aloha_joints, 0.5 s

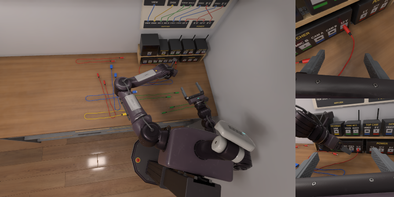R joints -12 18 -26 128 -5 -22 12, 489 0 190, 83 56 -9, 56 -83 0, 110. L joints 76 45 -91 93 -36 -29 105, 659 135 90, 67 -20 -71, -30 -96 -1, 82. Torso joints 642. Base. Camera -25 309 1149, 34 -4 -94, 22 -97 12
[1.331, 0.778, -1.590, 1.622, -0.629, -0.502, 1.828, 0.74, -0.217, 0.319, -0.458, 2.234, -0.091, -0.392, 0.207, 1.00, 0.642, 0.000, 0.000, 0.000]

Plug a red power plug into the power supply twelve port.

[1.368, 0.973, -1.653, 1.587, -0.538, -0.041, 1.443, 0.74, -0.217, 0.318, -0.459, 2.232, -0.090, -0.392, 0.206, 1.00, 0.642, 0.000, 0.000, 0.000]
